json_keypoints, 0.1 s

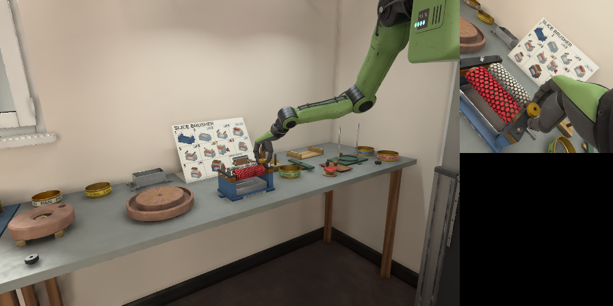R 414 -478 124, 2 -8 -100, 62 -78 8, 30, tips 15 24 124, 24 70 125, 6 69 125, -10 40 65. Base. Camera 627 599 438, -6 -97 -25, -100 8 -5
{"arm": {"points": [411.2, -468.0, 244.0, 397.8, -458.4, 122.5, 429.3, -497.7, 126.4], "thumb": [14.8, 24.2, 123.9], "index": [23.6, 70.1, 125.3], "middle": [6.2, 69.3, 125.2], "ring": [-10.0, 40.2, 65.4]}, "base": [0.0, 0.0, 0.000]}

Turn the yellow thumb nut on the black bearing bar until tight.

{"arm": {"points": [411.1, -467.3, 243.1, 398.4, -458.5, 121.6, 429.7, -496.6, 125.6], "thumb": [13.9, 25.2, 123.8], "index": [23.5, 69.2, 125.2], "middle": [6.2, 68.6, 125.1], "ring": [-9.9, 40.4, 64.9]}}
